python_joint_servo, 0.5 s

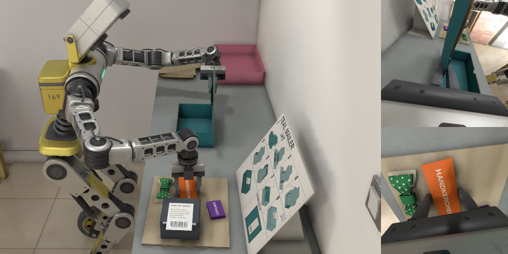R joints 73 72 -79 94 -95 86 -70, 430 -411 25, 0 0 -100, 100 3 0, 64. L joints 67 27 -48 60 118 -82 110, 559 73 164, -8 -90 -42, -100 9 0, 9. Torso joints 331. Base. Camera 380 -1558 1001, 4 85 -53, 100 -5 0
right.servo_j([1.280, 1.259, -1.374, 1.648, -1.665, 1.498, -1.217])
right.gripper.move(0.064)
left.servo_j([1.173, 0.477, -0.838, 1.047, 2.059, -1.434, 1.915])
left.gripper.move(0.009)
torso.move(0.331)
base.move(0.000, 0.000, 0.000)

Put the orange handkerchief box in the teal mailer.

right.servo_j([1.280, 1.258, -1.373, 1.646, -1.665, 1.499, -1.218])
right.gripper.move(0.056)
